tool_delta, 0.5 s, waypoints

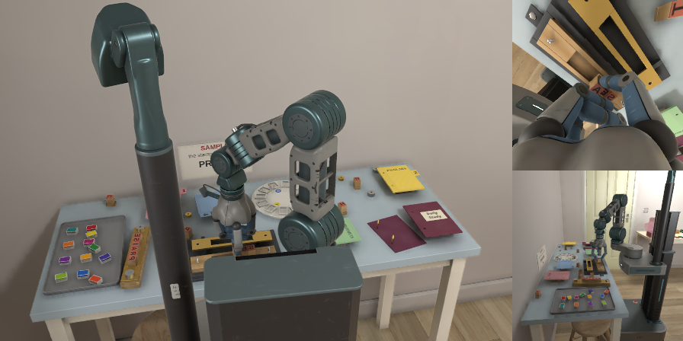R -86 849 1030, 0 100 0, 99 0 17, 0, tips 0 23 128, 18 0 158, 0 -17 94, -18 0 159. Base. Camera 920, -2 52 86, 100 4 0

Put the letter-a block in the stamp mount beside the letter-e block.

R500501514500500499501t500503497i494500497m500498500r506500497 B500500500
